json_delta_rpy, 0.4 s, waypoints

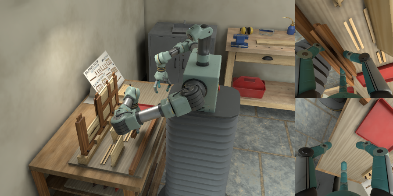R 325 -351 976, 0 0 -100, 100 1 0, 72, tips 0 -44 147, 38 22 146, -38 22 147. L 400 39 921, -3 0 -100, 100 0 -3, 58, tips 0 6 144, 44 -30 147, -43 -30 147. Base. Camera -71 1362 2012, 24 -81 -53, -96 -27 -3

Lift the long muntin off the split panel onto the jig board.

{"right": {"position": {"x": -0.1, "y": -0.2, "z": 0.1}, "rotation": {"roll": -0.1, "pitch": 0.0, "yaw": 0.0}, "thumb": {"thumb_x": 0.0, "thumb_y": -0.1, "thumb_z": 0.6}, "index": {"index_x": 0.1, "index_y": 0.0, "index_z": -0.1}, "middle": {"middle_x": 0.0, "middle_y": -0.7, "middle_z": -0.3}}, "left": {"position": {"x": 0.0, "y": -0.1, "z": -47.6}, "rotation": {"roll": -0.1, "pitch": -0.1, "yaw": -0.1}, "grip": 0.31, "thumb": {"thumb_x": 0.0, "thumb_y": -8.2, "thumb_z": -3.9}, "index": {"index_x": -0.9, "index_y": 5.6, "index_z": 0.0}, "middle": {"middle_x": 0.5, "middle_y": 4.6, "middle_z": 0.0}}, "base": {"forward": 0.1, "left": 0.1, "turn_left": 0.0}}
